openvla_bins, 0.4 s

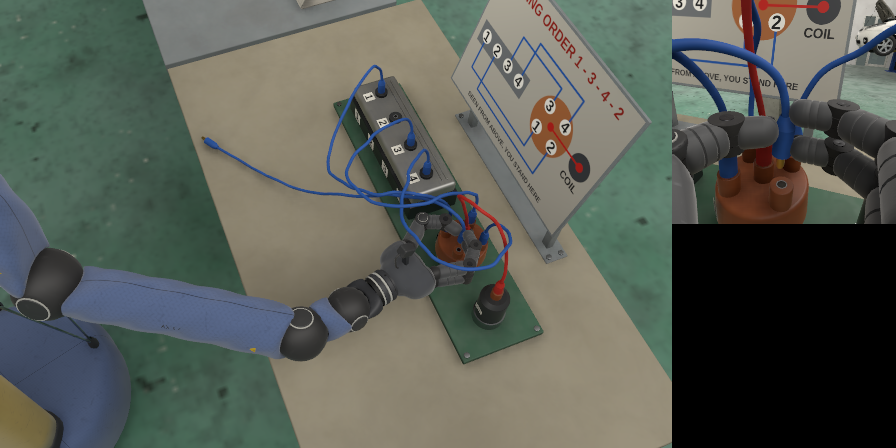R 236 16 1259, 82 -49 29, 57 70 -43, 7, tips 0 -15 157, 15 13 160, -15 15 160. Base. Camera 1251, -1 -52 -85

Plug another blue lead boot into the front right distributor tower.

124 135 133 120 133 125 0 128 128 128 128 128 128 128 128 128 128 128 128
